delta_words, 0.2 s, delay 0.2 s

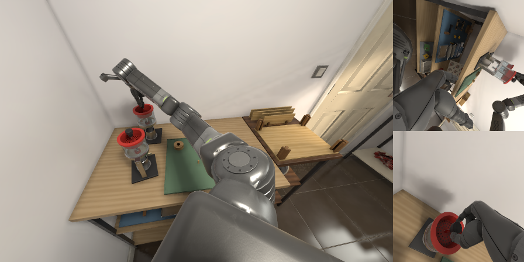R -306 352 653, 1 100 1, -12 -1 99, 14, tips 15 26 124, 15 64 126, 6 45 63, -10 43 56, -22 42 50. L -259 531 -6, 45 -41 79, 8 -86 -50, 96, tips 15 12 123, 21 -106 124, 4 -106 125, -13 -107 122, -28 -104 102. Base. Head -63 41. Camera 1481, 0 65 76, 100 0 0

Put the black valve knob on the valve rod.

R down 4 near 1 close 14t500512497i502489497r500500500l500500500 B500500500
